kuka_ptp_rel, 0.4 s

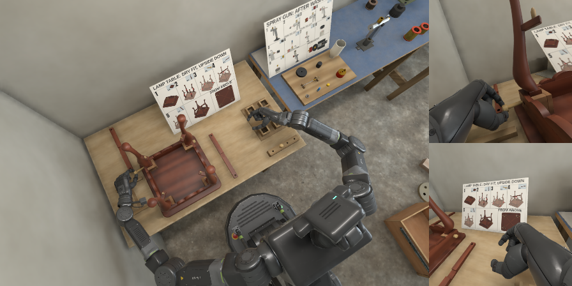R joints 41 45 -32 114 54 -54 59, 533 -121 134, 10 70 -71, 99 -3 10, 20, tips 15 22 124, 15 71 125, 6 43 74, -10 40 66, -21 39 60. L joints 37 58 -26 61 128 -32 -47, 620 492 49, 48 -43 -77, -86 -7 -50, 4, tips 16 -33 124, 16 -59 125, 6 -45 63, -10 -43 56, -22 -42 51. Torso joints 216. Base. Camera 239 257 1181, 27 -16 -95, -50 -87 0

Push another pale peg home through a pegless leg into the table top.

R: PTP_REL {A1 -0.04, A2 0.05, A3 0.03, A4 0.05, A5 0.02, A6 0.03, A7 0.00}
L: PTP_REL {A1 -0.84, A2 0.52, A3 -0.46, A4 2.18, A5 -0.54, A6 2.03, A7 1.53}
L: GRIP(0.0)
